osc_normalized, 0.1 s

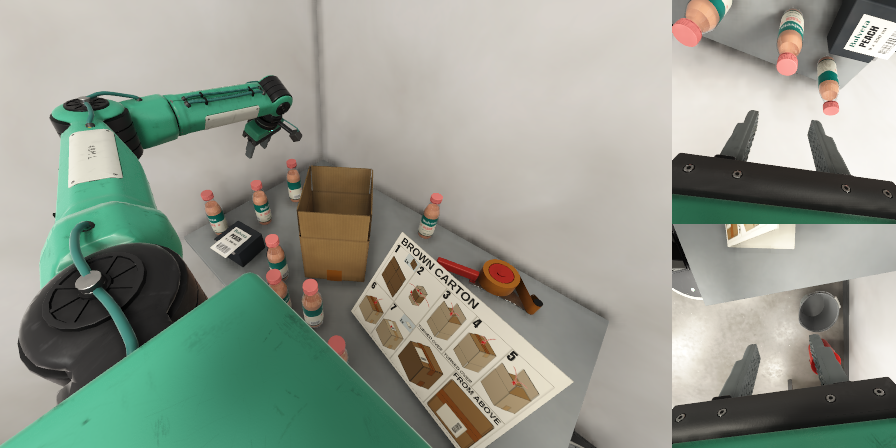R 482 -259 381, 1 1 -100, 100 -1 1, 55. L 500 768 338, -11 49 -86, -98 -22 0, 55. Base. Head 44 46. Camera 113 58 801, 50 48 -72, 69 -72 0

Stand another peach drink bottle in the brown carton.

[0.000, 0.000, 0.000, 0.000, 0.000, 0.000, 0.01, -0.021, 0.082, -0.147, 0.000, 0.000, 0.000, 0.00, 0.000, 0.000, 0.000, 0.000, 0.000]
